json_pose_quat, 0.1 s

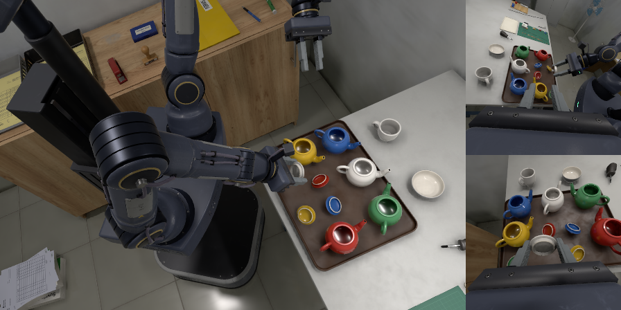R 406 25 120, 54 35 -76, 52 -85 -3, 52. L 417 263 272, 22 -80 -56, -85 -44 30, 32. Camera 443 -362 941, -24 44 -87, 97 20 -16
{"right": {"position": [0.406, 0.025, 0.120], "rotation": [0.106, -0.905, -0.249, -0.328], "gripper": 0.052}, "left": {"position": [0.417, 0.263, 0.272], "rotation": [0.349, 0.787, -0.401, 0.315], "gripper": 0.032}}

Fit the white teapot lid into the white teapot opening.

{"right": {"position": [0.413, 0.028, 0.151], "rotation": [0.136, -0.866, -0.282, -0.390], "gripper": 0.042}, "left": {"position": [0.422, 0.241, 0.267], "rotation": [0.390, 0.789, -0.375, 0.291]}}
